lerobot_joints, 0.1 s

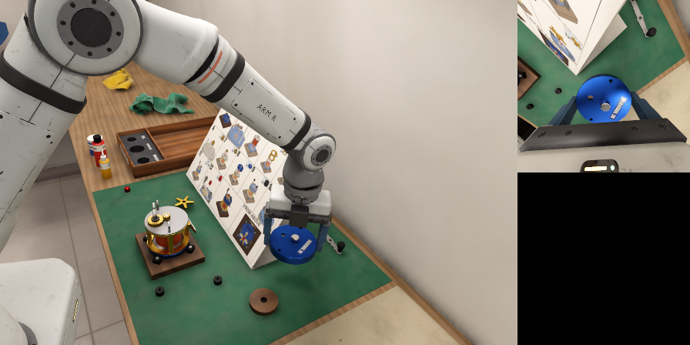R joints -14 31 99 0 50 -56, 593 128 934, 0 0 -100, 94 -34 0, 95. Torso joints 471. Base. Camera 365 -365 1450, 23 80 -55, 97 -23 7
{"j1.pos": -13.5, "j2.pos": 31.0, "j3.pos": 98.8, "j4.pos": -0.1, "j5.pos": 49.9, "j6.pos": -56.5, "grip.pos": 86, "t1.pos": 471.4, "forward.pos": 0.0, "left.pos": 0.0, "turn_left.pos": 0.0}

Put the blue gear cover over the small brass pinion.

{"j1.pos": -16.1, "j2.pos": 23.1, "j3.pos": 106.0, "j4.pos": -0.1, "j5.pos": 51.2, "j6.pos": -70.2, "grip.pos": 77, "t1.pos": 471.4, "forward.pos": 0.0, "left.pos": 0.0, "turn_left.pos": 0.0}
